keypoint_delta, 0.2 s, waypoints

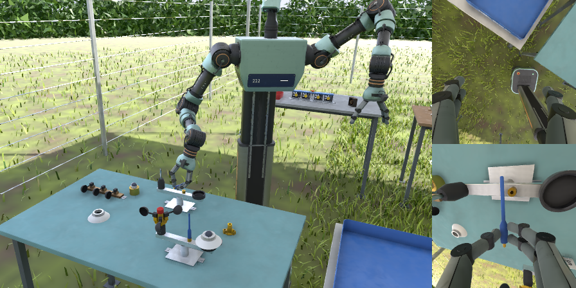R -160 743 1391, -35 93 -14, 89 28 -37, 8, tips 0 -13 145, 12 13 146, -12 12 146. L 660 433 1420, 0 100 0, -99 0 -10, 126, tips 0 75 145, 12 -74 147, -12 -74 147. Base. Camera 885, 1 36 93, 100 -2 0

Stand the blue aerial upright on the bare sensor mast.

R516506508466474475449480496t500513495i500491496m500491496 L500500500 B500500500
